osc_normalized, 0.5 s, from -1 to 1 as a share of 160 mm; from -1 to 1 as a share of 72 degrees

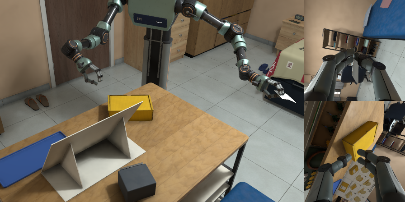R 674 -108 137, 15 77 -61, -25 63 73, 13, tips 0 -16 145, 12 15 147, -12 15 147. L 478 841 187, 58 81 -7, 11 -17 -98, 0, tips 0 6 145, 12 -7 145, -12 -8 146. Base. Camera 1920 558 955, -80 -22 -56, -31 95 7

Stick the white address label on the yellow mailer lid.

[0.002, 0.001, -0.001, 0.000, 0.000, 0.000, 0.79, 0.000, 0.000, 0.000, 0.000, 0.000, 0.000, 0.000, 0.000, 0.000, 0.002, 0.001, -0.001, 0.000, 0.000, 0.000, 1.00, 0.000, 0.000, 0.000, 0.000, 0.000, 0.000, 0.000, 0.000, 0.000, 0.352, -0.623, 0.178]
